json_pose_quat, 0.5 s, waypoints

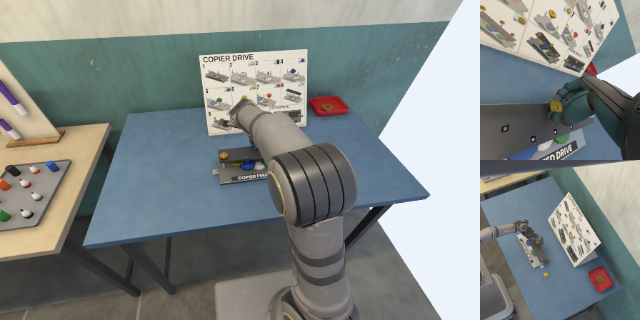R 545 2 75, 0 2 -100, 73 -68 -1, 20, tips 12 23 104, 20 55 105, 5 56 106. Base. Head -9 47. Camera 18 146 573, 68 -11 -73, -16 -99 0
{"arm": {"position": [0.545, 0.002, 0.075], "rotation": [0.008, -0.916, -0.400, -0.002], "gripper": 0.020, "thumb": [0.012, 0.023, 0.104], "index": [0.020, 0.055, 0.105], "middle": [0.005, 0.056, 0.106]}, "base": [0.000, 0.000, 0.000], "head": [-0.161, 0.814]}

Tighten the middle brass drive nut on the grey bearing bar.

{"arm": {"position": [0.546, 0.002, 0.075], "rotation": [0.000, -0.976, 0.217, 0.000], "gripper": 0.006, "thumb": [0.014, 0.040, 0.099], "index": [0.018, 0.048, 0.103], "middle": [0.005, 0.046, 0.101]}, "head": [-0.164, 0.812]}
